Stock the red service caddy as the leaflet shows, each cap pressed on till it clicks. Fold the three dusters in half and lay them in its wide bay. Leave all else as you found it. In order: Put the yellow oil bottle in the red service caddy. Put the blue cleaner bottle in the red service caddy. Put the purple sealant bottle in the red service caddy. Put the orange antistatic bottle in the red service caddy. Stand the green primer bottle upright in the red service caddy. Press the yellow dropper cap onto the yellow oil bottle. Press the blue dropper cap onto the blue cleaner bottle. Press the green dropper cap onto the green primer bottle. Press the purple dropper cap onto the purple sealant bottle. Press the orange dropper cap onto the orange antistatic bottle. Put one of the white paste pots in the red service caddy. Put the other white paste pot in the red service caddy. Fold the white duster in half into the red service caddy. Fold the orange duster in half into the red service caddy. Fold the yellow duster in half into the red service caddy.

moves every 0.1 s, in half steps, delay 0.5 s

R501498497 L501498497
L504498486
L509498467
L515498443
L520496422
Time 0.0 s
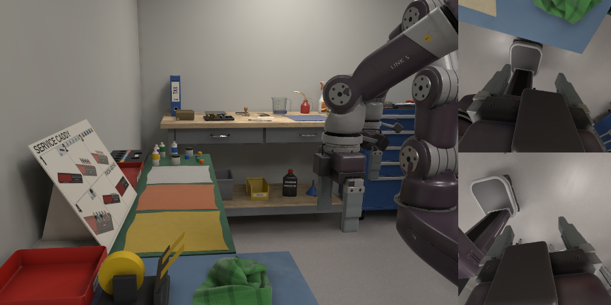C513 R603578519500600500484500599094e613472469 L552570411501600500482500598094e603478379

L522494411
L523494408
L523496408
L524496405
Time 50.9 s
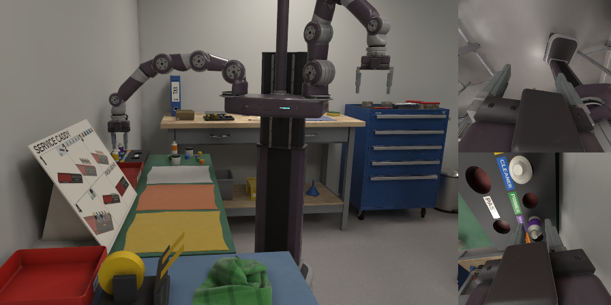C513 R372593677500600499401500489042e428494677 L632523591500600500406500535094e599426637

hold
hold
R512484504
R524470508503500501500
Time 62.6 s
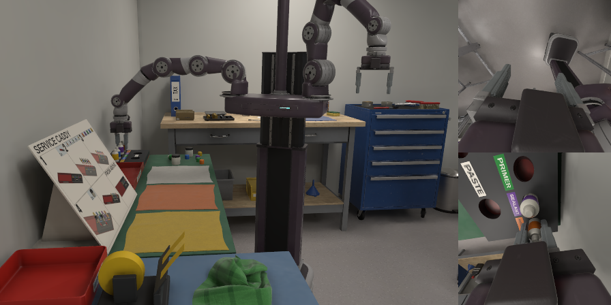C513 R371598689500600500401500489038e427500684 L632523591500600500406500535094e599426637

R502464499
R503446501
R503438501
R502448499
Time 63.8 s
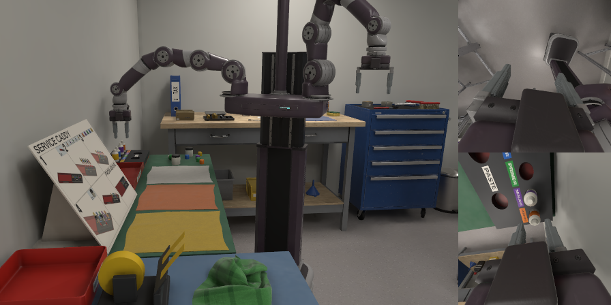C513 R371584689500600500401500489042e429488684 L632523591500600500406500535094e599426637

R504498499
hold
R502496499
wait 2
R506488498
R512474498
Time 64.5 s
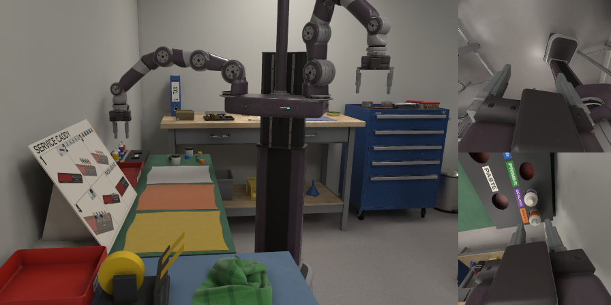C513 R371585689500600500401500489042e429488684 L632523591500600500406500535094e599426637

R518458496501502502500
R526450495
R532456495500512500500
R534472494499526498500
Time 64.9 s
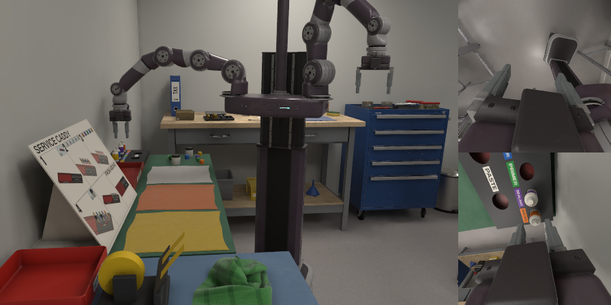C513 R371584689500600500401500489042e429487684 L632523591500600500406500535094e599426637

R535488496499534498500
R535496496500536500500
R535498496502538499500
R537498495500538500500
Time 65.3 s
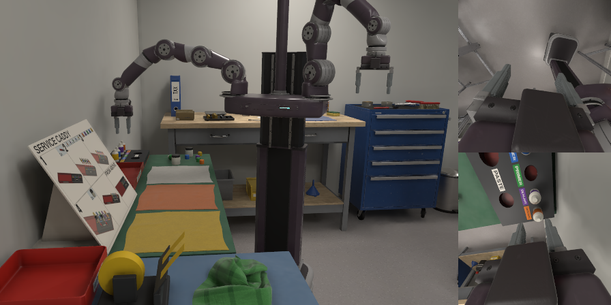C513 R375576688499600500400499490042e432476683 L632523591500600500406500535094e599426637

R537496495500538500500
R537496497499536498500
R535498498499536498500
R535498496500536500500
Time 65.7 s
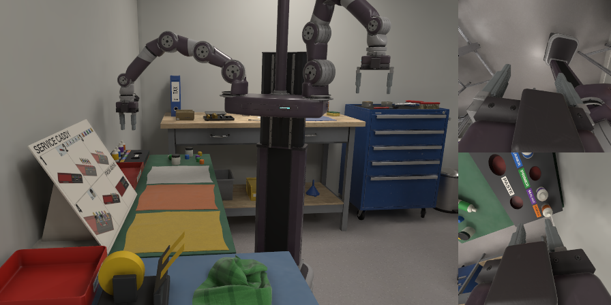C513 R382574687499600500401499515042e435470682 L632523591500600500406500535094e599426637

R535498496500536500500
R537498495500536500500
R537498495500538500500
R535498496500538500500
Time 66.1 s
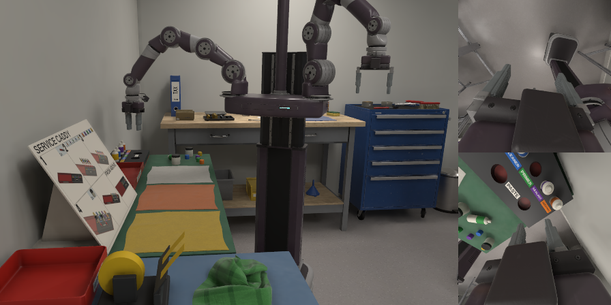C513 R389574686500600500409499541042e438466682 L632523591500600500406500535094e599426637

R535498496500536500500
R535498496500536500500
R537498495500538500500
R537498497499536498500
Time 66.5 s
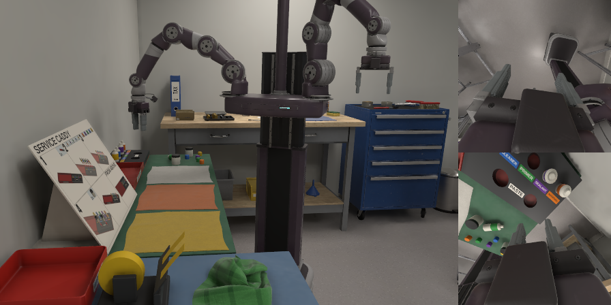C513 R396574685499600500423499564042e441462682 L632523591500600500406500535094e599426637

R535498498499536498500
R535500496500536500500
R535500496500538500500
R534500494500538500500
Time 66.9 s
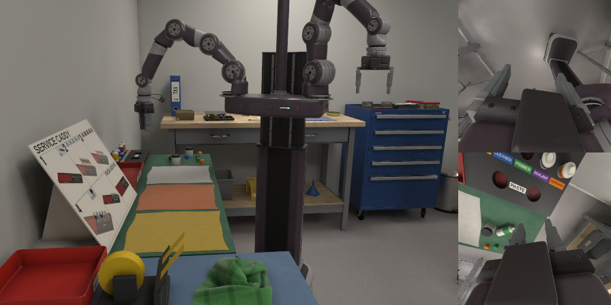C513 R403574685499600501443499582042e443458681 L632523591500600500406500535094e599426637

R533502492498536494500
R533504490498532488503
R531508491496532482500
R530510489495532481500
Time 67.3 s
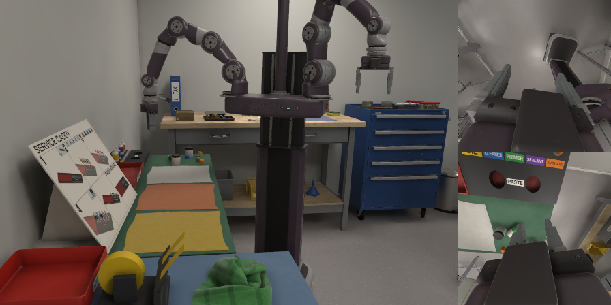C513 R410574684499600501467499594042e446456681 L632523591500600500406500535094e599426637

R529510487493532481500
R529510487494532483503
R529510487496532482500
R529510487496532482500
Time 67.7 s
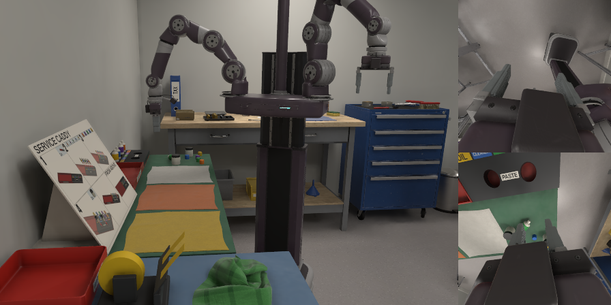C513 R417575682505600499492501600045e446456681 L632523591500600500406500535094e599426637

R529510485495532481500
R529510485494532483500
R527514486494532483500
R525518487494532483503
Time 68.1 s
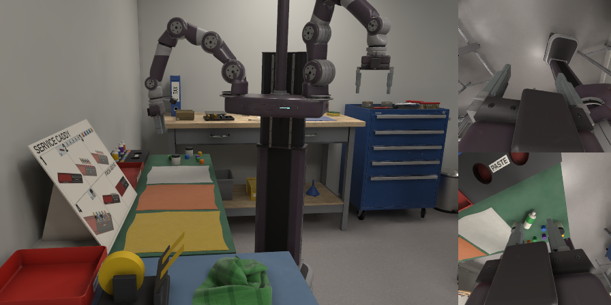C513 R423577680517598492516505599048e444459682 L632523591500600500406500535094e599426637

R519526489492528479500
R514536493489524476500
R511546494486522473500
R506552493485522471500
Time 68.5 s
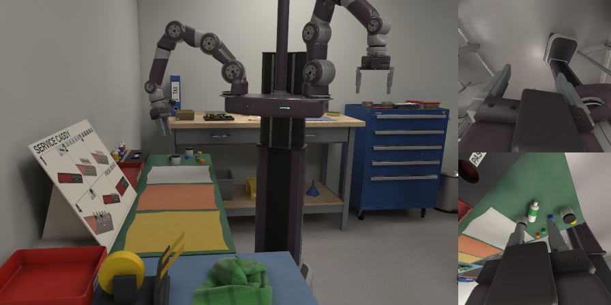C513 R428580677527595483539505592048e442462684 L632523591500600500406500535094e599426637

R504544494487516477500
R505532496492512484500
R504514499495506493500
R504504499
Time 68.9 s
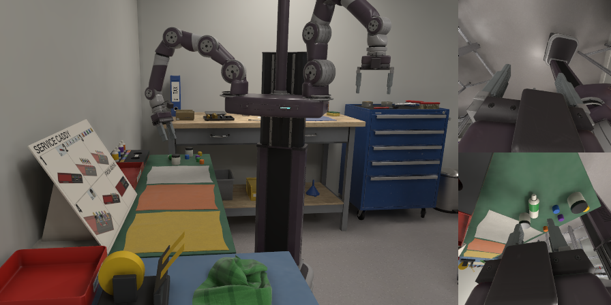C513 R432586674537588471557503582051e436474688 L633523591500600500406500535094e599426637

hold
hold
hold
hold
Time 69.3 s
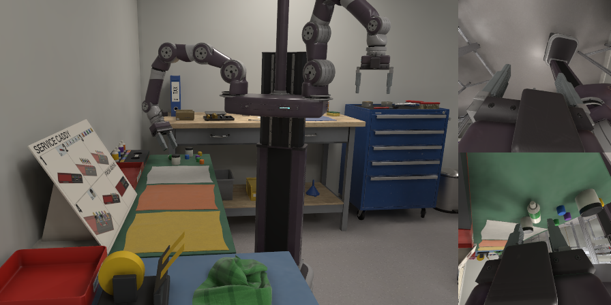C513 R432595674546579460566499575051e433486692 L632523591500600500406500535094e599426637

R500498500
hold
R500500500
hold
hold
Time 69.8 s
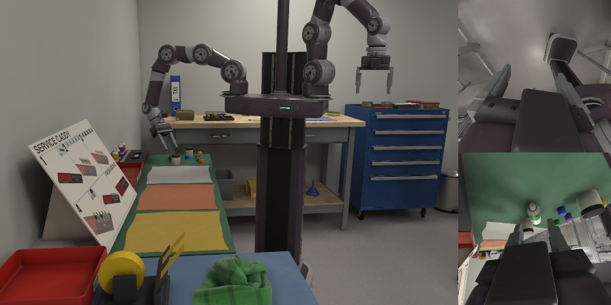C513 R433595674546579460566500575051e433486692 L632523591500600500406500535094e599426637

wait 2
R504502499500502500497
R506506498
R506508498
R506508498
R506508498
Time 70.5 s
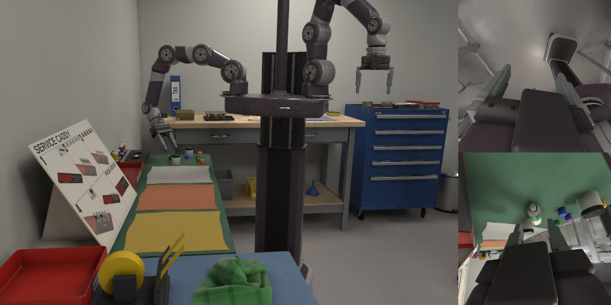C513 R432595674546579460566500575051e432486692 L632523591500600500406500535094e599426637

R505510496500500500497
R505510496
R506510498500502500500
R506510498
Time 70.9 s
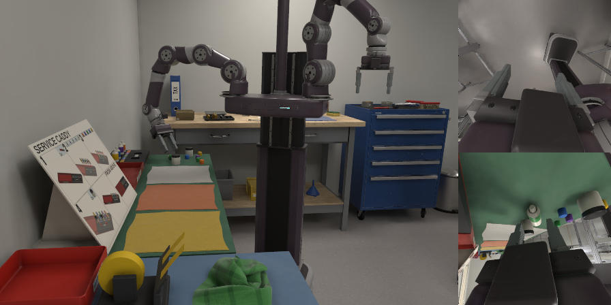C513 R433597673546579459566500575048e432487692 L632523591500600500406500535094e599426637

R504510499
R504508499
R504510499
R502510499
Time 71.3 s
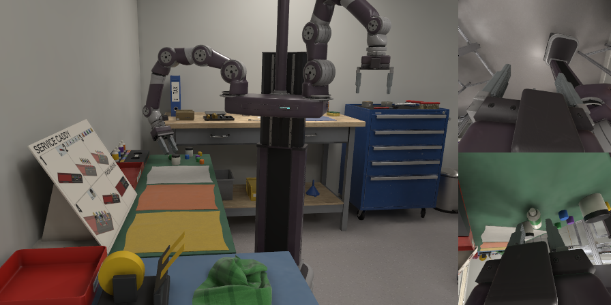C513 R434599673546579459566500575045e432489692 L632523591500600500406500535094e599426637

R502510499
R502510499
R502510499
R502508499
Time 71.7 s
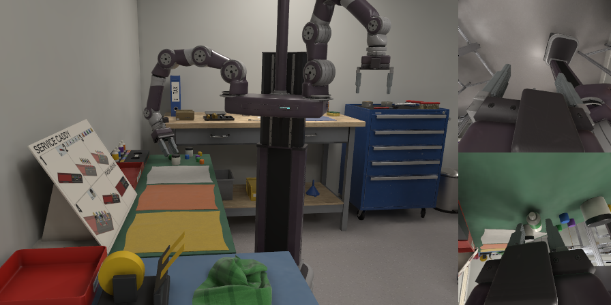C513 R434601673546579459567500574045e432491692 L632523591500600500406500535094e599426637

R502504499
hold
hold
R500498500501500502492
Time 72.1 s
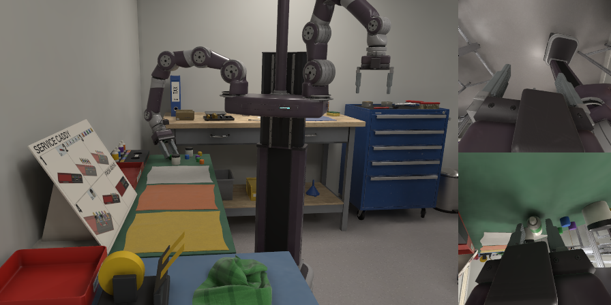C513 R434604673546579459567500574045e431494692 L632523591500600500406500535094e599426637

hold
R502498499500500500500
R502500499500500500492
hold
R502498499500500500492
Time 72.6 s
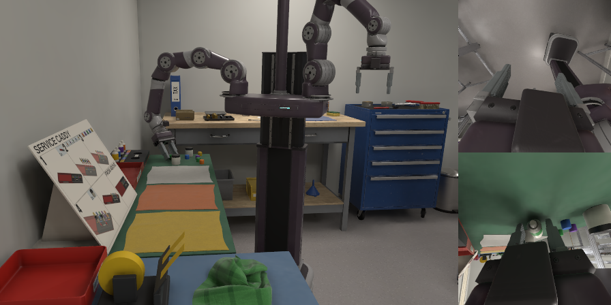C513 R434605673546579459567500574045e431494692 L632523591500600500406500535094e599426637

hold
hold
hold
R502498499500500500492
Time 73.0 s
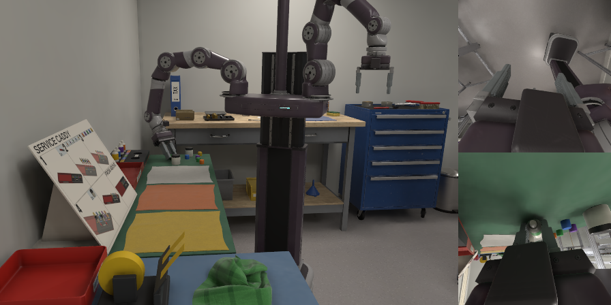C513 R434605673545579459567500574029e431494692 L632523591500600500406500535094e599426637

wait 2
R500486500
R498472501
R499456503
R499450503500498500500
R494452500501492504500
R487460498503486509500
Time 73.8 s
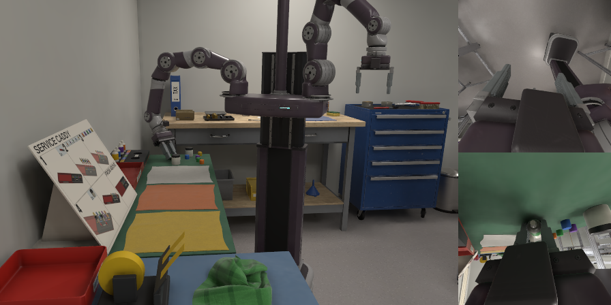C513 R434605673546579459567500574026e431493692 L632523591500600500406500535094e599426637

R482470496505482513500
R478478493504480518500
R476482494505478519500
R477480496507478519500
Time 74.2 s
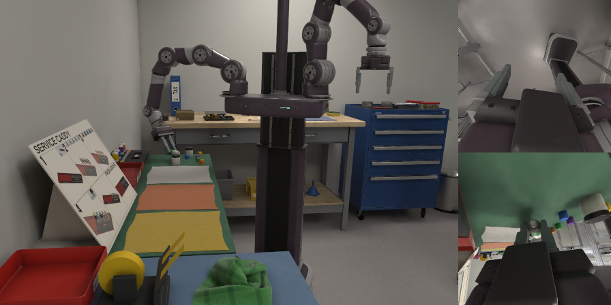C513 R434596673545579459566500575026e433485691 L632523591500600500406500535094e599426637

R475480494507478519500
R475480494507476519500
R476480494504476518500
R475478494505478519500
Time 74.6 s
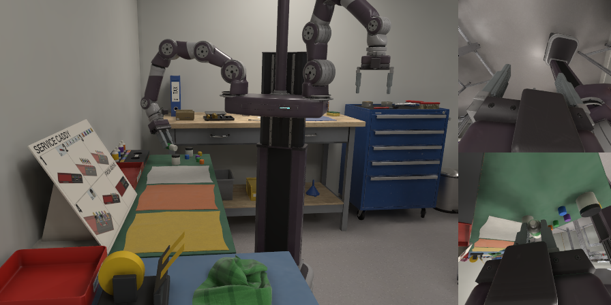C513 R429591672541585468556504583026e434478686 L632523591500600500406500535094e599426637

R475480494507478519500
R475480494507478519500
R474478493507476519500
R476478494507478519500
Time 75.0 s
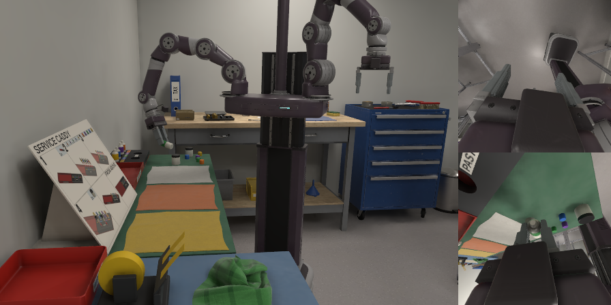C513 R424587671534592479540506591026e436471681 L632523591500600500406500535094e599426637

R474478493505478519500
R475480494504478518500
R475480494506478517500
R474478493507478519500
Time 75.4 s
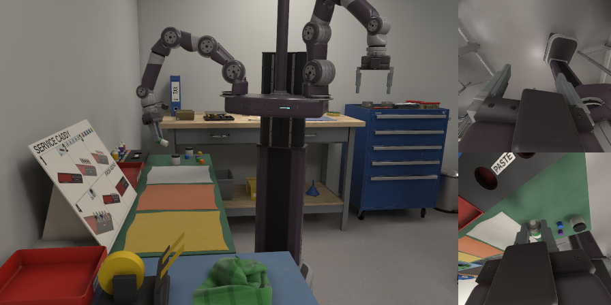C513 R418583670524596488524507597026e439466677 L632523591500600500406500535094e599426637

R474480493506478521500
R472482493504480522500
R473486495503488525500
R471488496500496528500
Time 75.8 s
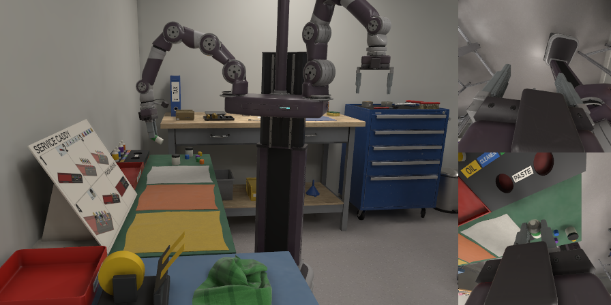C513 R412579669513599495507505600026e442462673 L632523591500600500406500535094e599426637

R471492498498500529500
R471492498496500531500
R471492498496500531500
R471492498496502531500e498496501 Le500502500
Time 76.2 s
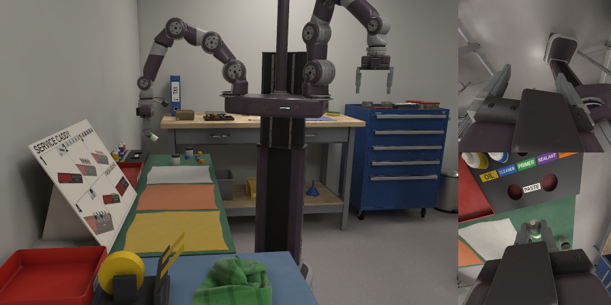C513 R406575667498600499492501600026e445458671 L632523591500600500406500535094e599426637

R471492498498500529500
R471492498498500530500
R471492498496500531500
R473490497496500531500
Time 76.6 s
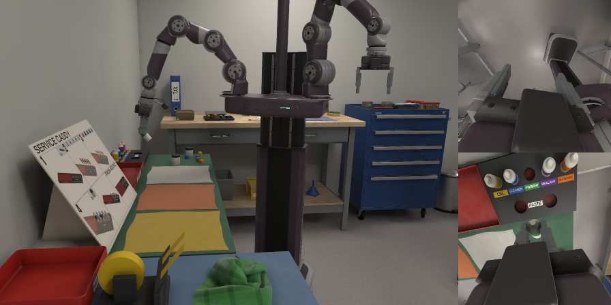C513 R400574667477597498491500600026e447456671 L632523591500600500406500535094e599426637

R473490497496500531500
R473490497498500530500
R473490497498500529500
R471490498496500531500
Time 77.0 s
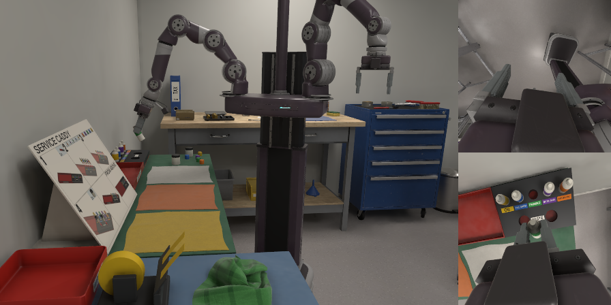C513 R394573666456590497492500600026e446457671 L632523591500600500406500535094e599427637

R471492498496500531500
R471494498498500529500
R469504496499500520500
R464516496498500511500
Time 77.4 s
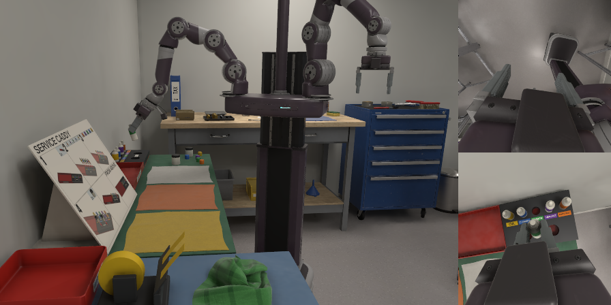C513 R388571666438578495492500600026e445460671 L632523591500600500406500535094e599427637

R467530497499500504500
R471538498
R482546498
R491548499
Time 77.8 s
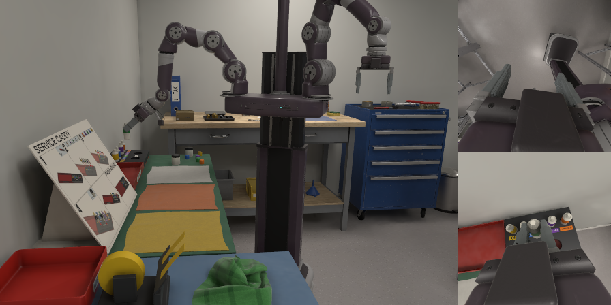C513 R381570665424564494492500600026e442466671 L632523591500600500406500535094e599427637

R500538500
R503524501
hold
R504502501
